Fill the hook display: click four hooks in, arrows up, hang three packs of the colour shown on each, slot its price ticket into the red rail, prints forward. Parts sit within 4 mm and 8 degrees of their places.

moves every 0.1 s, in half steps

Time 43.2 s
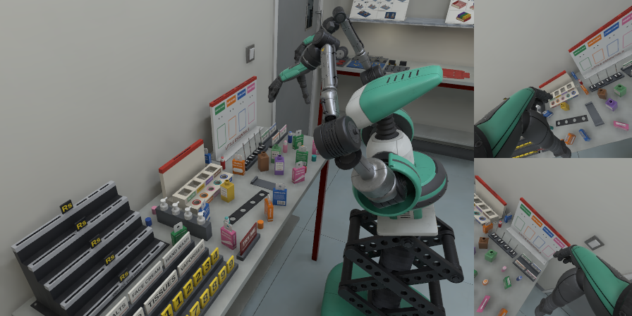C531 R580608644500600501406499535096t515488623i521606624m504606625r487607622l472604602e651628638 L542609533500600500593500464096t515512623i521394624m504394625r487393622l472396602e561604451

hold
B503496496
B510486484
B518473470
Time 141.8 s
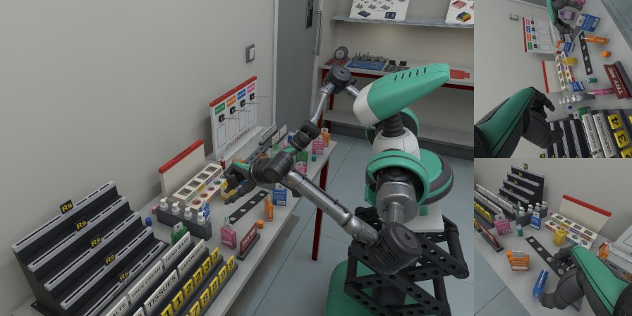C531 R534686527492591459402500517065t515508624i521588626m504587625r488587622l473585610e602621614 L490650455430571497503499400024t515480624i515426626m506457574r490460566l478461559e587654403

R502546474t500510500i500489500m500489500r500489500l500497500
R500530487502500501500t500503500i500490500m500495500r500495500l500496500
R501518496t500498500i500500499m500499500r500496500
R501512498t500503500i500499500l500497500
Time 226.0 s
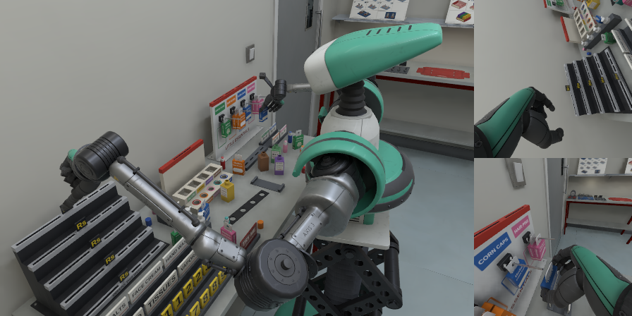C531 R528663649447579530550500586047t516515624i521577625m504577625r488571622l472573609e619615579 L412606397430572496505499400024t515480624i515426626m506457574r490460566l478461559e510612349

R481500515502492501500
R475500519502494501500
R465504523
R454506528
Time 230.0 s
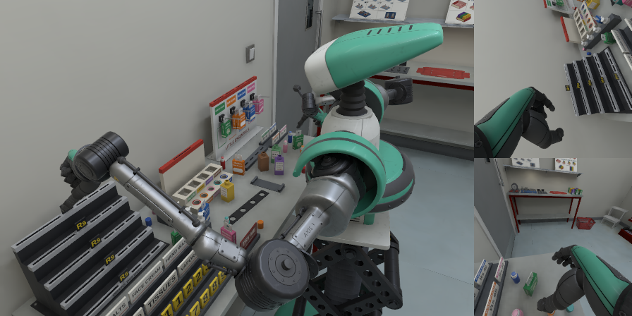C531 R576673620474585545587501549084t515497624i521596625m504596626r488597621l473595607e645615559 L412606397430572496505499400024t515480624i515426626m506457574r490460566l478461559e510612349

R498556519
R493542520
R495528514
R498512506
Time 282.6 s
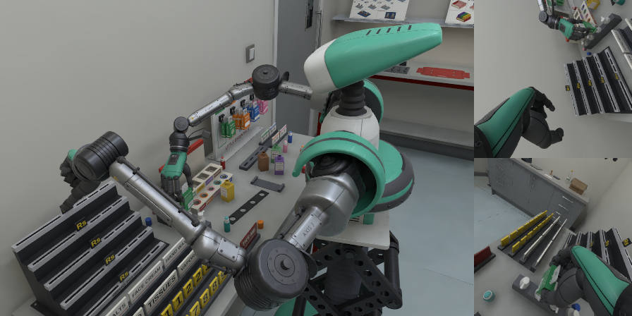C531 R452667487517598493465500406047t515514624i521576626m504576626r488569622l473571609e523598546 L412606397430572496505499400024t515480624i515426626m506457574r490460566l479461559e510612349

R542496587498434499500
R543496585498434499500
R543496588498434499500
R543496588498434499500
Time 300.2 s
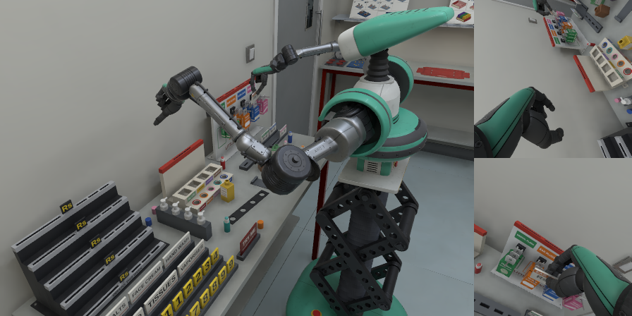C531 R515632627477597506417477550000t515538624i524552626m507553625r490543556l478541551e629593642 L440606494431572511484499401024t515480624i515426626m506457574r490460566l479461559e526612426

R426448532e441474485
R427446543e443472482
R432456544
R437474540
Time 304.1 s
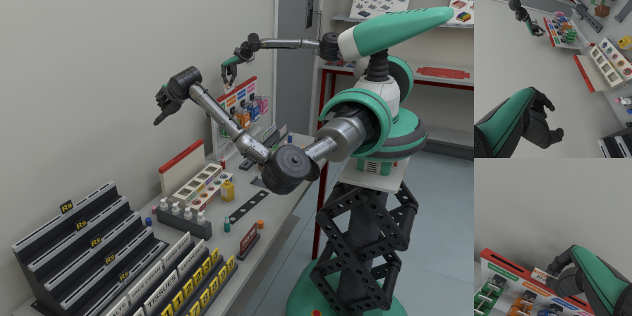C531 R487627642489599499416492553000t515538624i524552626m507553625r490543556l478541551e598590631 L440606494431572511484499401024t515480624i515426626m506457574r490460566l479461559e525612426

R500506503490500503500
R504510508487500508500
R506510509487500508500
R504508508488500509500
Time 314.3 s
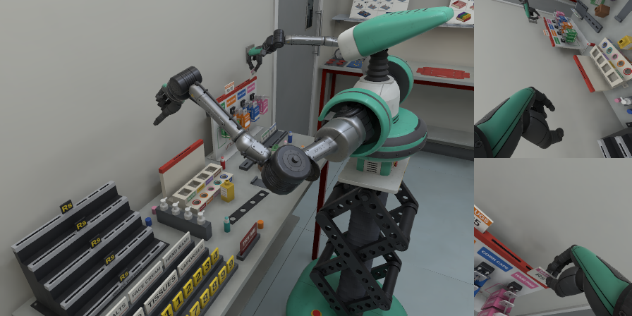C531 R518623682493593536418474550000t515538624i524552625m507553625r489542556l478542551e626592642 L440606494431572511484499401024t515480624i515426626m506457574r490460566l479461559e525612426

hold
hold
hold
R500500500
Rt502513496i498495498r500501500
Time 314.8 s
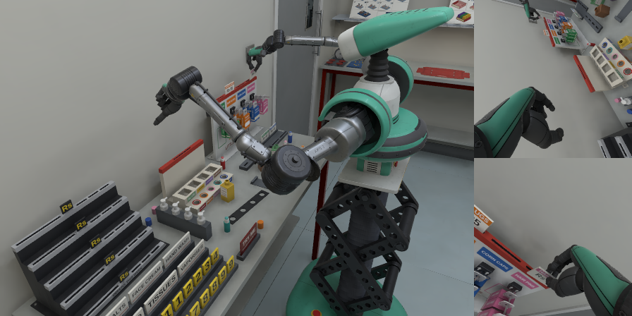C531 R518623682493593537418474550000t515538624i524552625m507553625r489542556l478542551e626592642 L440606494431572511484499401024t515480624i515426626m506457574r490460566l479461559e525612426

hold
hold
hold
R499500502
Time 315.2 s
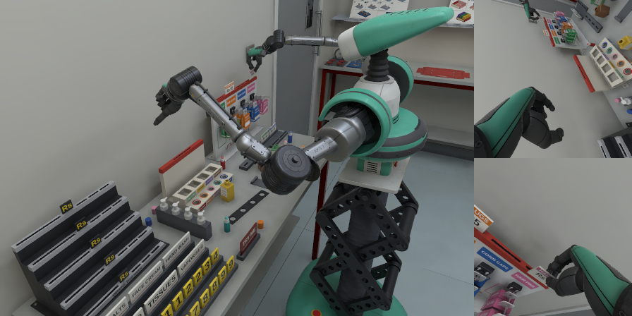C531 R518623682493593537418474550000t515539624i523553626m507553625r490543556l478542551e626592642 L440606494431572511484499401024t515480624i515426626m506457574r490460566l479461559e525612426

R495500504502500501500
R492500504
R492502504502500501500
R492502507
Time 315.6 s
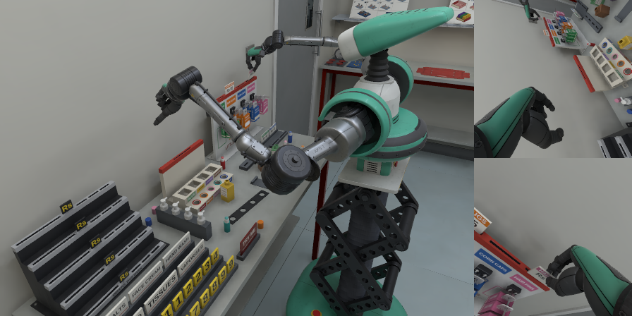C531 R516624683492592537418473550000t515539624i523553626m507553625r490543556l478542551e625592642 L440606494431572511484499401024t515480624i515426626m506457574r490460566l479461559e525612426

R492502507502500501500
R491500506
R492502504502500501500
R494502505
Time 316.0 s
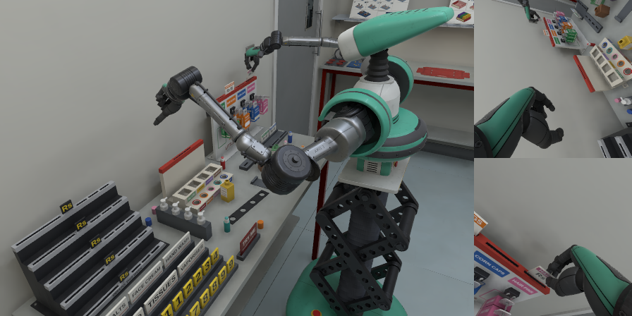C531 R514624684492592538418472550000t515539624i523553626m507553625r490543556l478542551e623592641 L440606494431572511484499401024t515480624i515426626m506457574r490460566l479461559e525612426

R495504504502502501500
hold
R499506502
R500508500
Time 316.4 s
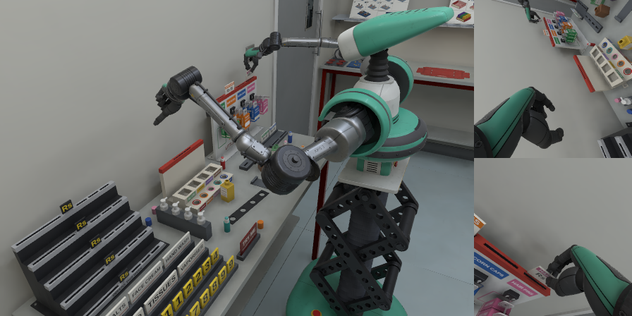C531 R514625685492592539418471550000t515539624i523553626m507553625r490543556l478542551e622593641 L440606494431572511484499401024t515480624i515426626m506457574r490460566l479461559e525612426

R503508500
R504506498
R503504500500500497500
R500502500498500493500
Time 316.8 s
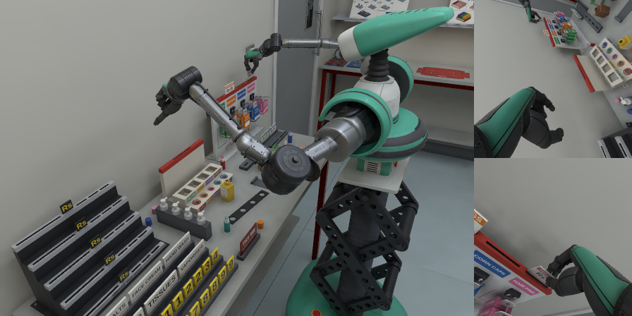C531 R514626684492592539418472550000t515539624i523553626m507553625r490543556l478542551e622593641 L440606494431572511484499401024t515480624i515426626m506457574r490460566l479461559e525612426

R496502502494500491500
R492502504492500487500
R488504506491500483500
R485504504491500483500
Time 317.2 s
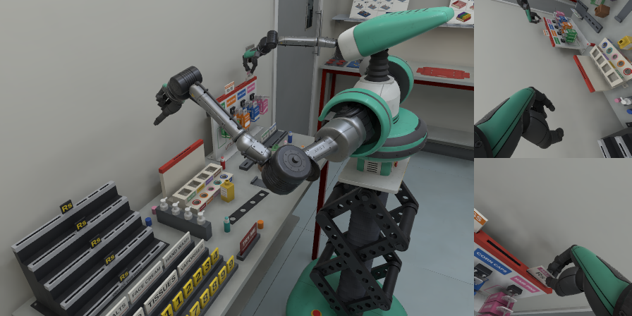C531 R513627685501594534416482552000t515539624i523553626m507554625r490543556l478542551e617592640 L440606494431572511484499401024t515480624i515426626m506457574r490460566l479461559e525612426

R486502502491500486500
R490504497493498490500
R492506497494498495500
R496510499492500501500
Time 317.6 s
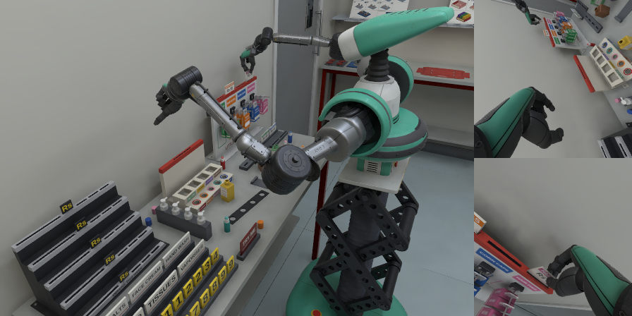C531 R512627685508595529415491552000t514539624i523553625m507554625r490543556l478542551e610592637 L440606494431571511484499401024t515480624i515426626m506457574r490460566l479461559e525612426

R498512503488500506500
R501516506487500508500
R502518507487500508500
R504518508488500506500
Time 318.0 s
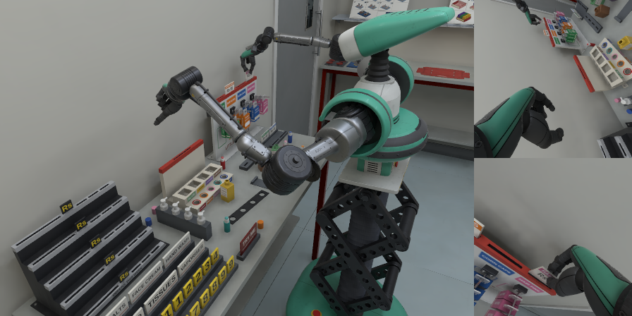C531 R512628686503598521415492552000t513539624i523553625m507553625r490543556l478542551e611593638 L440606494431571511484499401024t515480624i515426626m506457574r490460566l479461559e525612426

R499502502501500498500
R497500500505500496500
hold
hold
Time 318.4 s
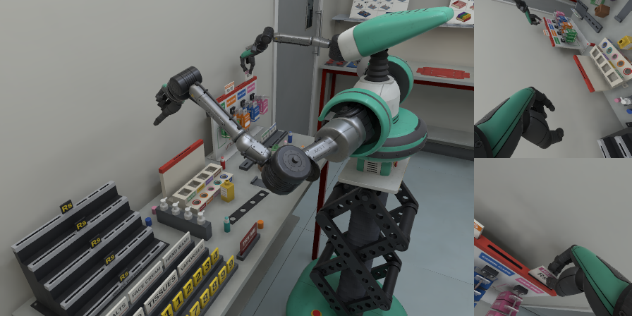C531 R511628686504598521415492552000t514539624i523553625m507554625r490543556l478542551e611593638 L440606494431572511484499401024t515480624i515426626m506457574r490460566l479461559e525612426

hold
hold
R500496503
R499492502
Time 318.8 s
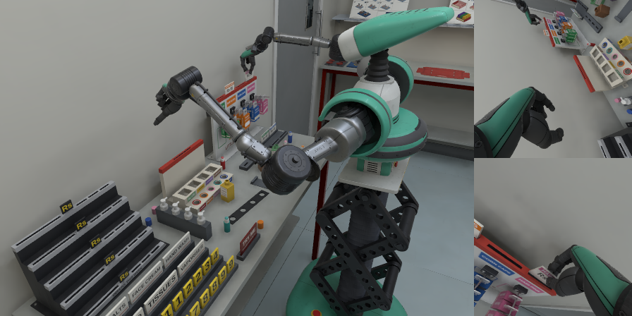C531 R512628686504598521415492552000t514539624i523553625m507554625r490543556l478542551e611593638 L440606494431572511484499401024t515480624i515426626m506457574r490460566l479461559e525612426

R500484500502500501500t504512495i499494498m499493497
R502480497503500502500
R510484493512500507500
R516492489520500510500
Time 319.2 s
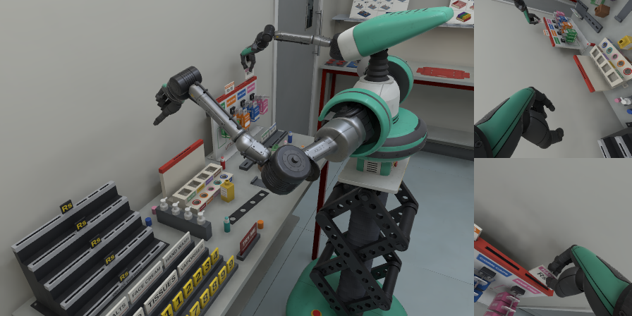C531 R512625686503597523415490552000t515539624i524553626m507553625r490543556l478542551e613592639 L440606494431572511484499401024t515480624i515426626m506457574r490460566l479461559e525612426

R520498487526500512500
R520500487526502512500
R516502489522500511500
R510502490516500509500
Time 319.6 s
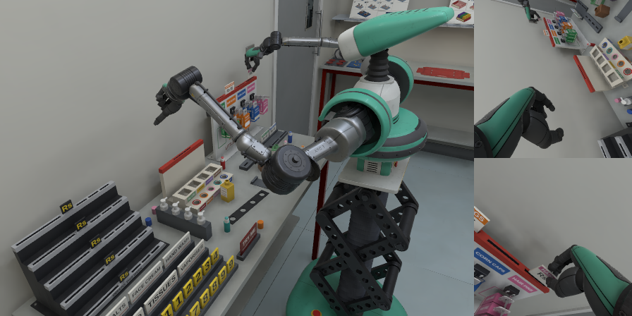C531 R515624684493591541417472549000t515539624i524553626m507553625r490543556l478542551e623593641 L440606494431572511484499401024t515480624i515426626m506457574r490460566l479461559e525612426

R505500494509500504500
hold
hold
hold
hold
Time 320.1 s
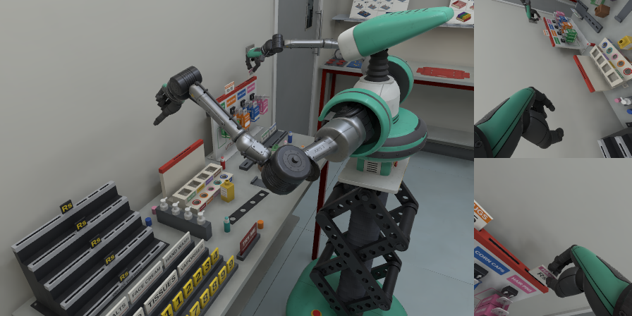C531 R516624683492589545418468548000t515539624i524553626m507553625r490543556l478542551e625593642 L440606494431572511484499401024t515480624i515426626m506457574r490460566l479461559e525612426

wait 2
R499500502
R499500502500498500500
R496502502500496500500
R494504505499494502500
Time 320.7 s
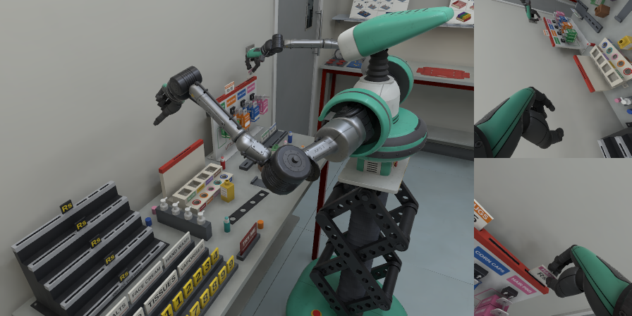C531 R515625683491589544417468546000t515539624i524553626m507553625r490543556l478542551e625593642 L440606494431572511484499401024t515480624i515426626m506457574r490460566l479461559e525612426

R492504507499492502500
R494504505500492500500
R495506504
R496506502
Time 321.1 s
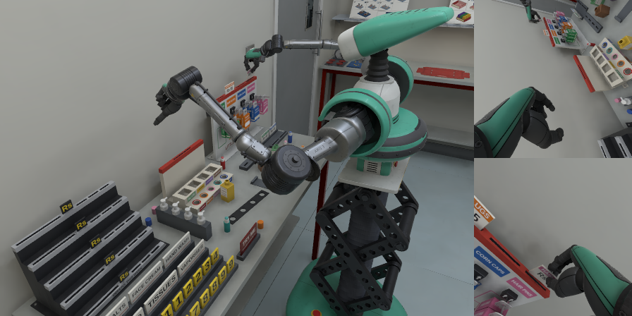C531 R514626684489589544415468543000t515539624i524553626m507553625r490543556l478542551e625594642 L440606494431572511484499401024t515480624i515426626m506457574r490460566l479461559e525612426

R499506502
R500508500
R503508500
R504504498
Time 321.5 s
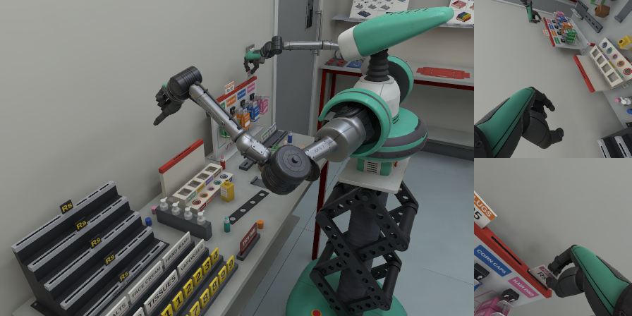C531 R514627684489589544415468543000t515539624i524553626m507553625r490543556l478542551e624595642 L440606494431572511484499401024t515480624i515426626m506457574r490460566l479461559e525612426

R504502498498498499500
R501502498496498495500
R496502502493500490500
R491502506492500484500
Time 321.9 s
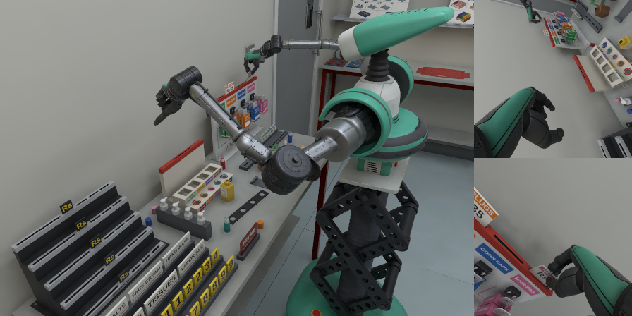C531 R514628684492591541414472543000t515538624i524553626m507553625r490543556l478542551e623594642 L440606494431572511484499401024t515480624i515426626m506457574r490460566l479461559e525612426

R488502506491500483500
R488500503491500483500
R487500500491500486500
R491500498493500490500
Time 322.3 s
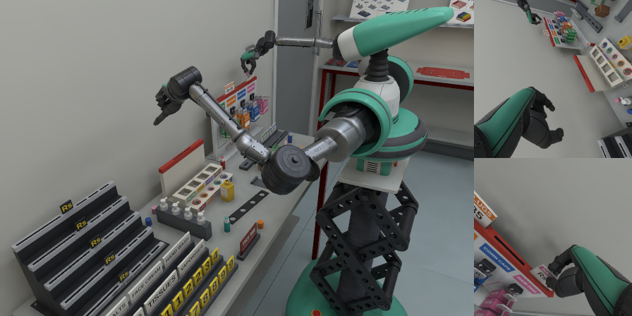C531 R512628685503594535412486544000t515538624i524553626m507553625r490543556l478542551e615593639 L440606494431572511484499401024t515480624i515426626m506457574r490460566l479461559e525612426

R496504499492500497500
R499506502490500503500
R504508505487500508500
R504508508487500508500
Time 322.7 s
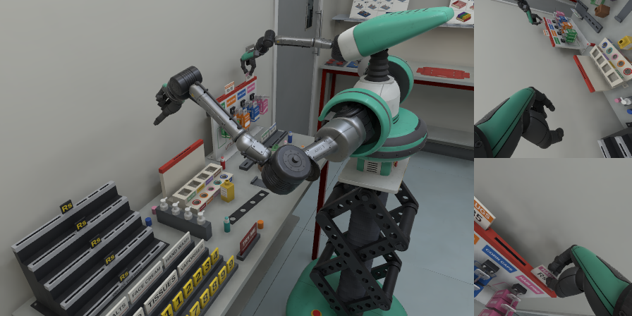C531 R511630685503596528411489545000t515538624i524553626m507553625r490543556l478542551e613593639 L440606494431572511484499401024t515480624i515426626m506457574r490460566l479461559e525612426

R504508508488500509500
R502506504491500506500
hold
hold
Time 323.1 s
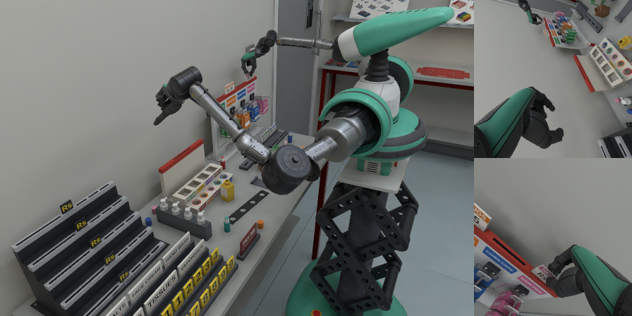C531 R512631686499598522412489546000t515538624i524553626m507553625r490543556l478542551e614595640 L440606494431572511484499401024t515480624i515426626m506457574r490460566l479461559e525612426

Rt503512497m499495498
Rt501506499i500497499m500498499
Rt500500499i500501500m501500500
Rt500499500m500501500
Rt500498500i499502500m500502500
Rt500498500i500502500m500502500
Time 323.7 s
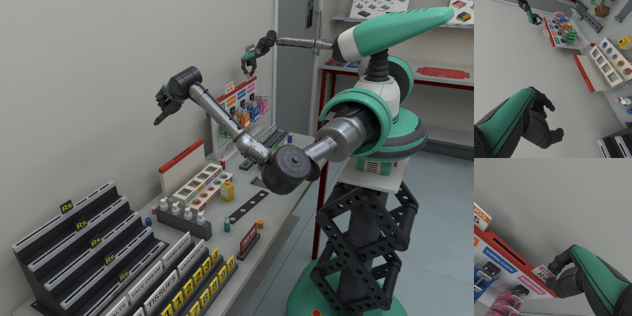C531 R512631686499598522412489546003t514537624i524554626m507554625r490543556l478542551e614595640 L440606494431572511484499401024t515480624i515426626m506457574r490460566l479461559e525612426

R502500501t501497500i500503500m500503500
Rt501491500i500511500m500510500r500500503l500500502
Rt501489500i500513500m500512500r500500504l501498505
Rt500493500i500510500r501496505l500499503
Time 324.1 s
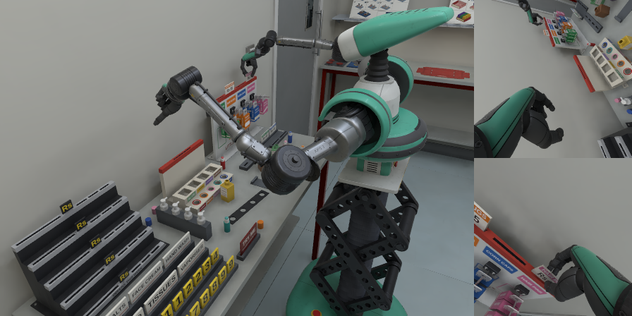C531 R512631686499598522412489546020t515529624i524564626m507563625r490543559l478541553e614595640 L440606494431572511484499401024t515480624i515426626m506457574r490460566l479461559e525612426

Rt500497500m499505500r500498505l501498505
Rr500500503
Rr500501503
R500494500r500500502l500500502
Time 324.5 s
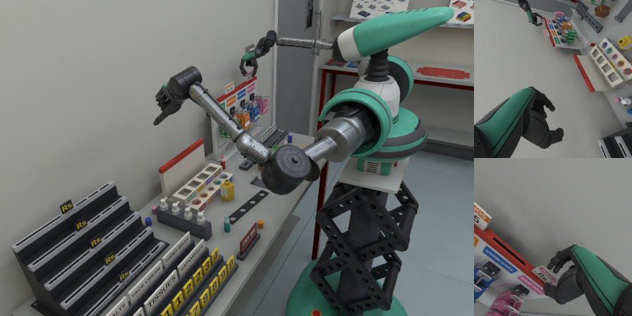C531 R512631686499598522412489546028t515526624i524568626m506568625r490541564l479539558e615595640 L440606494431572511484499401024t515480624i515426626m506457574r490460566l479461559e525612426

R500488500
R505476496r500499501
R513466490r500499501
R531462479r500500501
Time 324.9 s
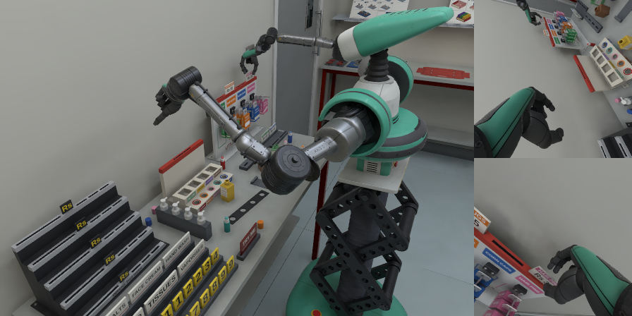C531 R513627685499597522412489546028t515526624i524568626m506568625r490540565l478539559e616593640 L440606494431572511484499401024t515480624i515426626m506457574r490460566l479461559e525612426

R553466467
R573476457e584488511
R586486447499500502500
R586510447496500505500
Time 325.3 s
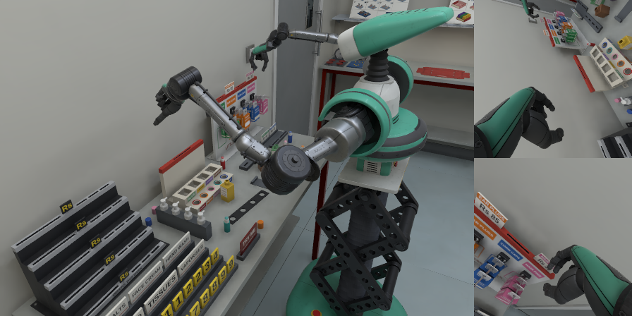C531 R526622677498597523412488546028t515526624i524568626m506568625r490540566l478539559e632592642 L440606494431572511484499401024t515480624i515426626m506457574r490460566l479461559e525612426

R577534455492500507500
R564564468489500512500
R553588477488500516500
R546604482487500520500
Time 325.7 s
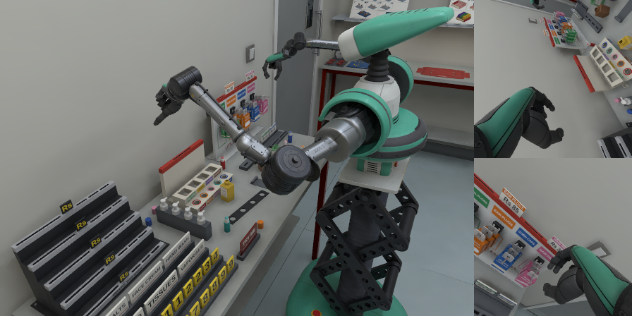C531 R540633670490598517413483547028t515526624i524568626m506568625r490540566l478539559e651600643 L440606494431572511484499401024t515480624i515426626m506457574r490460566l479461559e525612426

R545608484487500520500
R545608484486498522500
R544606485486498522500
R542606487487500520500
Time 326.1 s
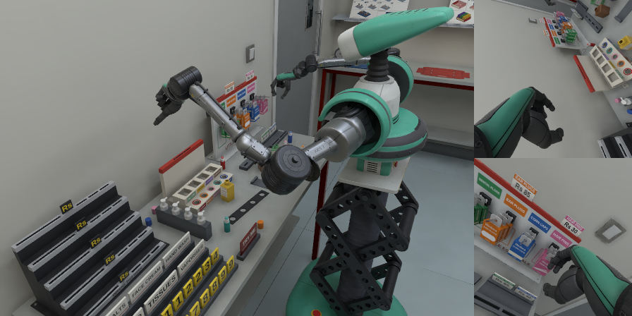C531 R547653667476597509416475547028t515526624i524568626m506568625r490540566l478539559e665609639 L440606494431572511484499401024t515480624i515426626m506457574r490460566l479461559e525612426

R538604489487500520500
R525598494489500517500
R509588504492500514500
R489574512
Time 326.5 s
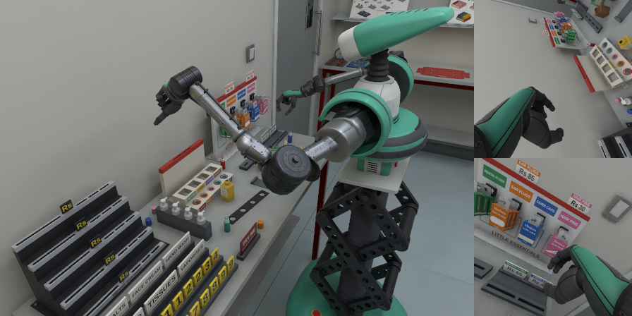C531 R553674665464593501419468549028t515526624i524568626m506568625r490540566l478539559e669612637 L440606494431572511484499401024t515480624i515426626m506457574r490460566l479461559e525612426

R473564522498500503500
R463552525
R465546523
R471534518
